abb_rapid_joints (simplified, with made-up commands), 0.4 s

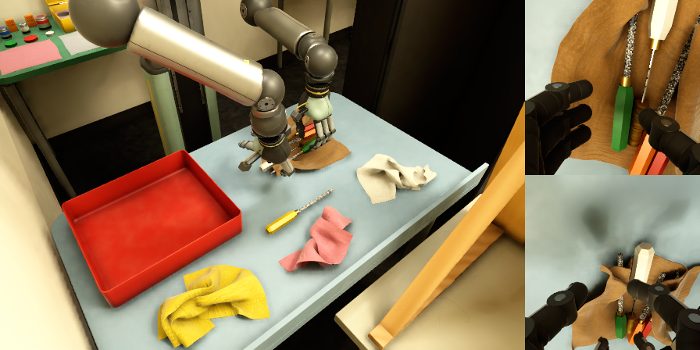R joints 68 15 -111 74 -52 9 -39, 434 -10 68, -27 29 -92, -96 -16 23, 34, tips 0 -31 145, 23 102 129, 0 20 147, -23 102 129. L joints -8 -3 -5 101 -23 -93 35, 405 141 62, 0 -5 -100, -99 -12 1, 40, tips 0 32 145, 23 -26 147, 0 -26 146, -23 -26 147. Torso joints 916. Base. Camera 974 -440 714, -58 41 -70, 60 80 -2
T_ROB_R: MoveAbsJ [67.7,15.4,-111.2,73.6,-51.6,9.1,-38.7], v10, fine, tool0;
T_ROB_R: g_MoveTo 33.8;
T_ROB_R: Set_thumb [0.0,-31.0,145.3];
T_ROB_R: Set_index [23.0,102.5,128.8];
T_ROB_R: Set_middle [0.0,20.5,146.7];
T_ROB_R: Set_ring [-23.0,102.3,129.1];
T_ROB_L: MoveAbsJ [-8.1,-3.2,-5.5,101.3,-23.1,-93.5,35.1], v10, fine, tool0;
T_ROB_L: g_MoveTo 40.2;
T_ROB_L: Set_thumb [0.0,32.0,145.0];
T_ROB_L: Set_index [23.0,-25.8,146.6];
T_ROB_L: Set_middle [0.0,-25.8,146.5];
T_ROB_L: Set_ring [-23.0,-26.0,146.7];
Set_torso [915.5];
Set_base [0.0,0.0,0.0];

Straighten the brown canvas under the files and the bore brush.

T_ROB_R: MoveAbsJ [67.4,11.6,-112.2,66.0,-53.2,17.0,-43.0], v80, fine, tool0;
T_ROB_R: g_MoveTo 24.5;
T_ROB_R: Set_thumb [0.0,-23.4,145.1];
T_ROB_R: Set_index [23.0,102.0,129.1];
T_ROB_R: Set_middle [0.0,18.6,146.4];
T_ROB_R: Set_ring [-23.0,103.3,129.1];
T_ROB_L: MoveAbsJ [-8.3,-3.5,-5.6,100.7,-23.0,-92.3,35.1], v20, fine, tool0;
T_ROB_L: g_MoveTo 28.6;
T_ROB_L: Set_thumb [0.0,24.5,143.7];
T_ROB_L: Set_index [23.0,-22.6,145.8];
T_ROB_L: Set_middle [0.0,-24.2,145.8];
T_ROB_L: Set_ring [-23.0,-23.8,146.0];
Set_base [0.0,0.1,0.0];
